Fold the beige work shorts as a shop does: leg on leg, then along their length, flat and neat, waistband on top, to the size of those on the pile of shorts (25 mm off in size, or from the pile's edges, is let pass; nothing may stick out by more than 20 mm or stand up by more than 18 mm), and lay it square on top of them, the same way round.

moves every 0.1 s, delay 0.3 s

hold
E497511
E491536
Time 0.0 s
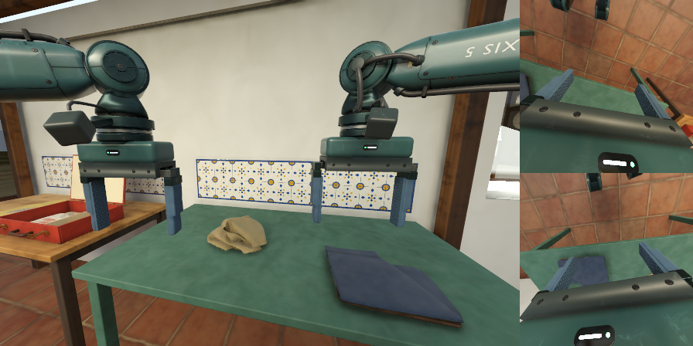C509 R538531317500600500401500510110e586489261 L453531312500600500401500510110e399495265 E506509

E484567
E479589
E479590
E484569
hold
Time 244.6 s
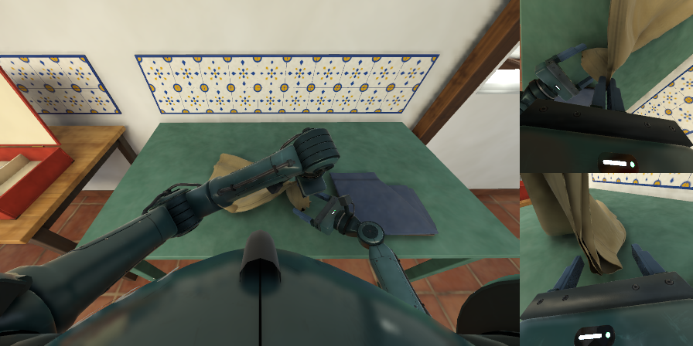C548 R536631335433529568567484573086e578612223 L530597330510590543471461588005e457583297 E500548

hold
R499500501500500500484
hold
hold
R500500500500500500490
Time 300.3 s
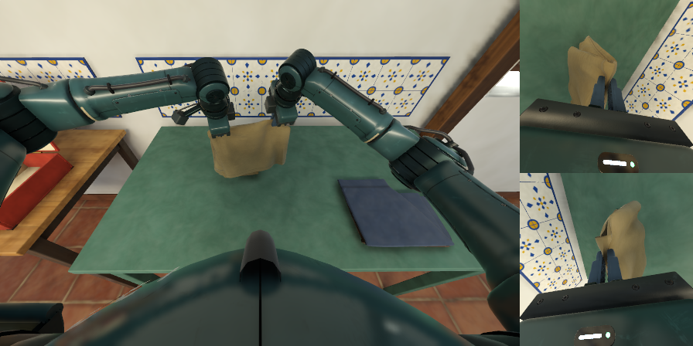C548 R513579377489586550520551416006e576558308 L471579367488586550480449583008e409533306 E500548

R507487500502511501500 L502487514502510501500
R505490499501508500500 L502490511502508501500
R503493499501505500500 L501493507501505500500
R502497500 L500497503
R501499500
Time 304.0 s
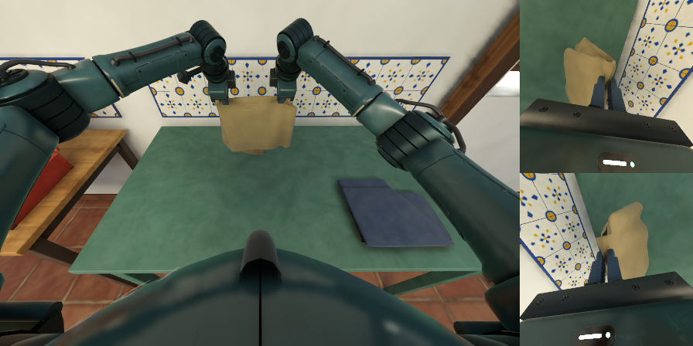C548 R518570395500584554501554416006e566548312 L474569395499584554499446584008e422532311 E500548

R500499500
hold
hold
hold
hold
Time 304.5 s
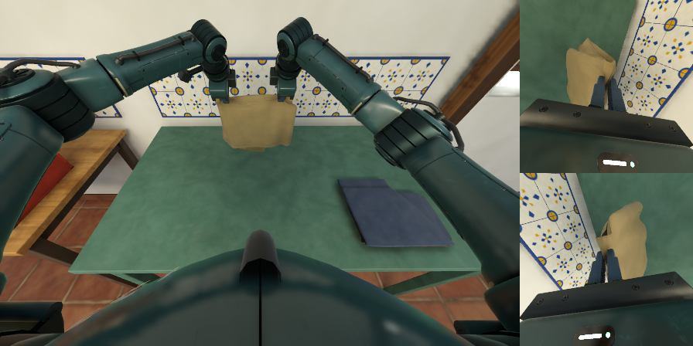C548 R518569396500584554501554416006e565547312 L474569396499584555499445584008e423532311 E500548

hold
B500499500
hold
B499498500
B499497500
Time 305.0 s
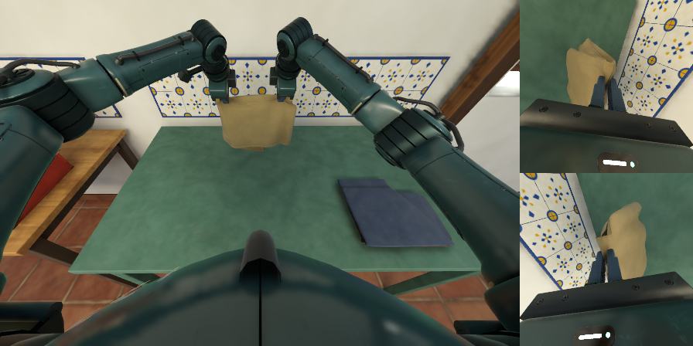C548 R518569396500584554501554416006e565547312 L474569396499584555499445584008e423532311 E500548

B499497500
B499497500
B499496500
B499495500
B499495500
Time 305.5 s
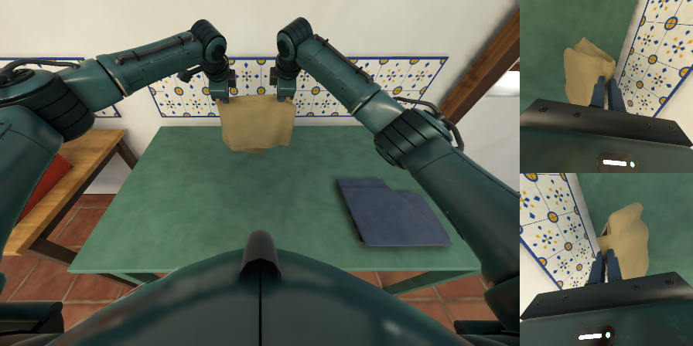C548 R518569396500584554501554416006e565547312 L474569396499584555499445584008e423532311 E500548

B499494500
B498494500
B498493500
B498493500
B498492500
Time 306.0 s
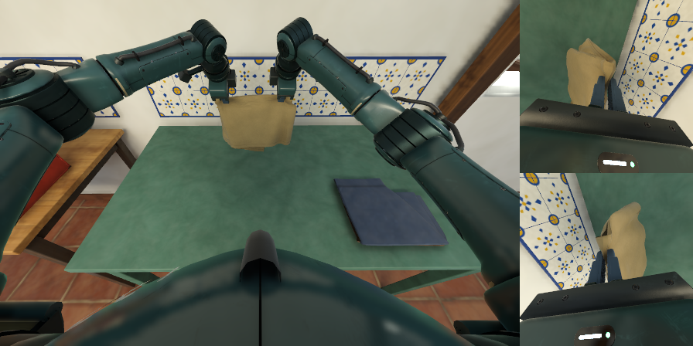C548 R519569396500584554501554416006e565547312 L474569396499584555499445584008e423532311 E500548

B498492500
B498492500
B498491500
B497490501
B497490501
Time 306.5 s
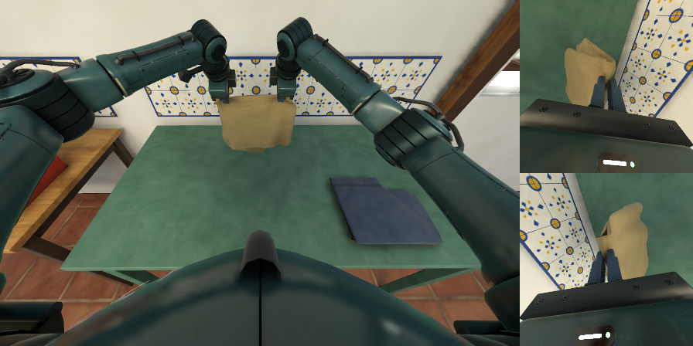C548 R518569396500584554501554416006e565547312 L474569396499584555499445584008e423532311 E500548

B497490500
B497489500
B497489500
B497488500
B497488500
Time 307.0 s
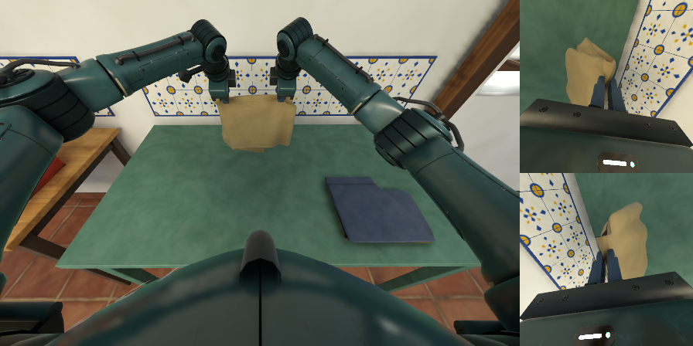C548 R519569396500584554501554416006e565547312 L474569396499584555499445584008e423532311 E500548

B497487500
B497487500
B497487500
B496487500
B496486500
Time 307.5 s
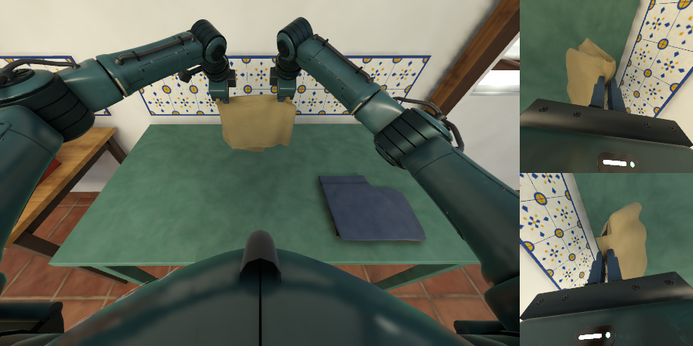C548 R518569396500584554501554416006e565547312 L474569396499584555499445584008e423532311 E500548

B496485500
B496485500
B496485501
B496485501
B496485500
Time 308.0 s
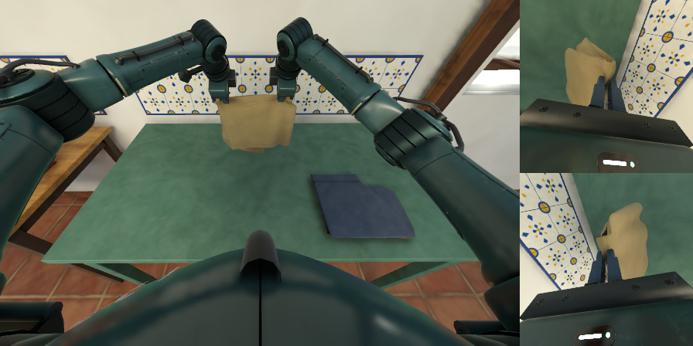C548 R518569396500584554501554416006e565547312 L474569396499584555499445584008e423532311 E500548

B496485500
B496484500
B496484500
B496484500
B496483500
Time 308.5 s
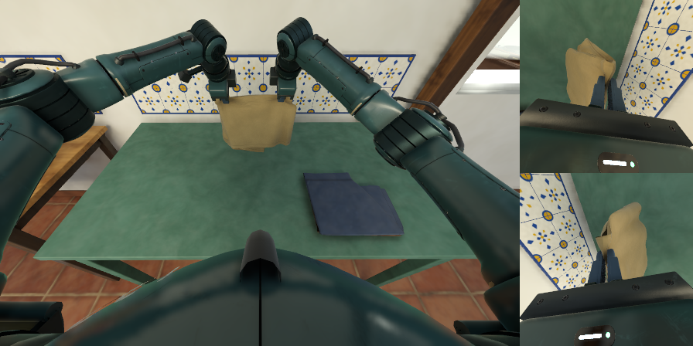C548 R518569396500584554501554416006e565547312 L474569396499584555499445584008e423532311 E500548

B495483500
B495483500
B495483501
B496483501
B496483500
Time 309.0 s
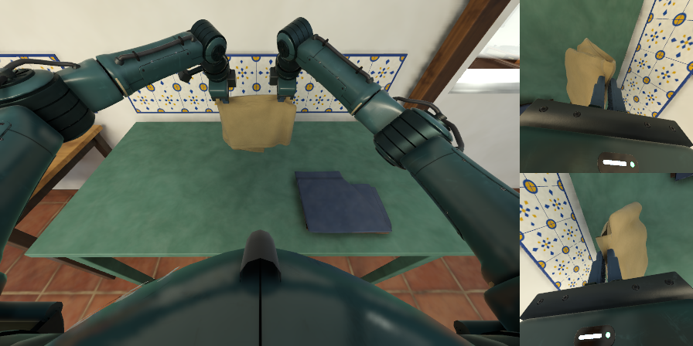C548 R518569396500584554501554416006e565547312 L474569396499584555499445584008e423532311 E500548

B496483500
B495482500
B495482500
B495482500
B496483500
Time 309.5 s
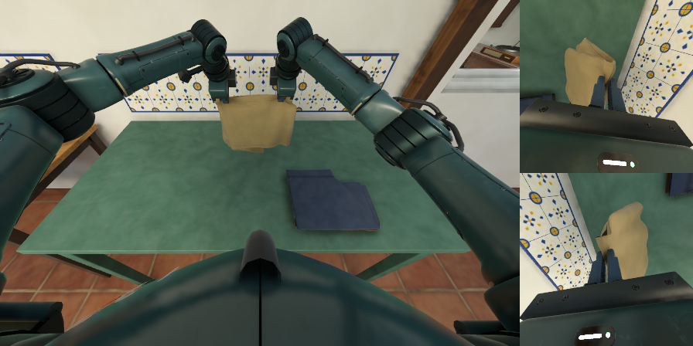C548 R518569396500584554501554416006e565547312 L474569396499584555499445584008e423532311 E500548

B496483500
B495482500
B495482501
B495482501
B496483500
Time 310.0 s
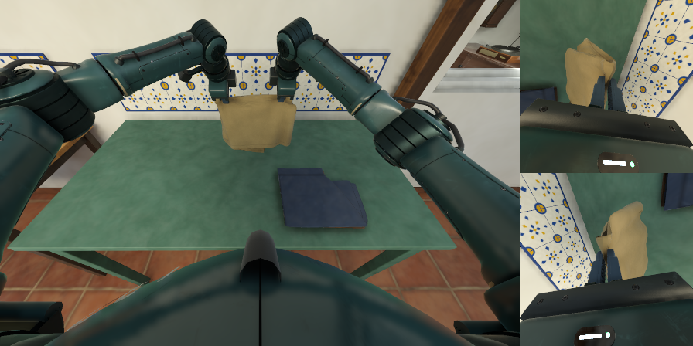C548 R519569396500584554501554416006e565547312 L474569396499584555499445584008e423532311 E500548

B496483500
B495483500
B495482500
B495482500
B496483500
